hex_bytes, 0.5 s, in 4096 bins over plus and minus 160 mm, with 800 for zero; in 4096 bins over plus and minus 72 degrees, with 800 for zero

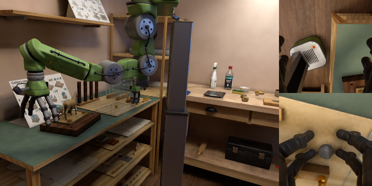R -14 512 1846, 0 100 0, -24 0 -97, 34, tips 18 -25 147, 18 25 147, -18 25 147, -18 -25 147. L -379 310 836, 0 100 0, -88 0 48, 126, tips 18 74 147, 18 -74 147, -18 -74 147, -18 74 147. Base. Camera 1356, 1 23 97, 100 -4 0

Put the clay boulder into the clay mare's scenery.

800800800800800800D058008407FF8007B27FA8007BF7FF8008417FF8057FE802800800800000800800800800800800800800800800800800800800800
